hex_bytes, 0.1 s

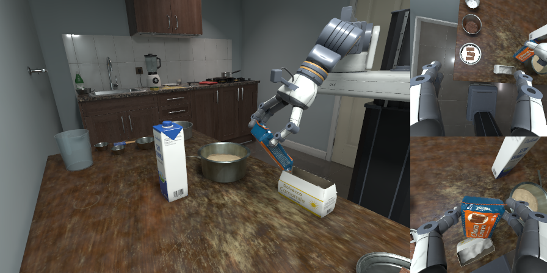R 141 160 480, -56 83 -1, -23 -14 96, 70, tips 0 -37 146, 12 56 147, -12 46 147. L 416 -11 304, -42 90 -12, -56 -15 82, 126, tips 0 75 145, 12 -74 147, -12 -74 147. Camera 380, -1 32 95, 100 4 0

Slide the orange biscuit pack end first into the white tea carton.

79B7EB7CF8747987678E8800800800800800800800800800800800800800800800000800800800800800800800800800
